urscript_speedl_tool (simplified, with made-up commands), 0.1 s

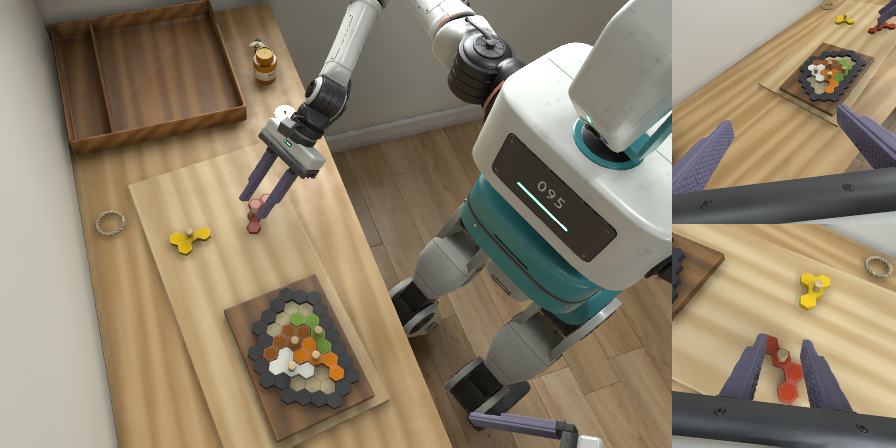R -77 1023 621, -50 73 -46, -68 0 73, 42. L 251 844 108, -76 60 25, 35 4 94, 128. Base. Camera 1083, 7 87 49, 100 -8 0

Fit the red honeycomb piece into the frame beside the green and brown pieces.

right: speedl(in_tool([-0.034, -0.004, 0.040, 0.00, 0.00, 0.00]), a=5)
right: rq_move(195)
left: speedl(in_tool([0.000, 0.000, 0.000, 0.00, 0.00, 0.00]), a=5)
left: rq_move(0)
set_base([0.000, 0.000, 0.00])
